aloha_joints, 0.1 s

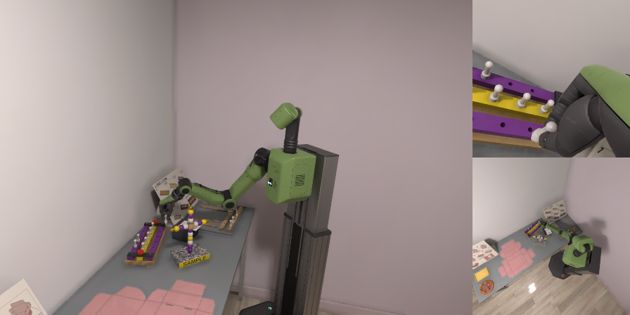R joints 21 25 99 -93 41, 553 -372 143, 0 0 -100, 71 -71 0, 0, tips 15 36 124, 16 57 125, 6 44 67, -10 42 59. Torso joints 736. Base. Camera 879 1064 895, -44 -86 -26, -90 44 6
[0.366, 0.442, 1.729, -1.615, 0.724, 0.00, 0.015, 0.036, 0.124, 0.016, 0.057, 0.125, 0.006, 0.044, 0.067, -0.010, 0.042, 0.059, 0.736, 0.000, 0.000, 0.000]

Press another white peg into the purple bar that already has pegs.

[0.436, 0.420, 1.618, -1.559, 0.649, 0.00, 0.015, 0.040, 0.123, 0.016, 0.052, 0.123, 0.006, 0.044, 0.066, -0.010, 0.042, 0.058, 0.736, 0.000, 0.000, 0.000]
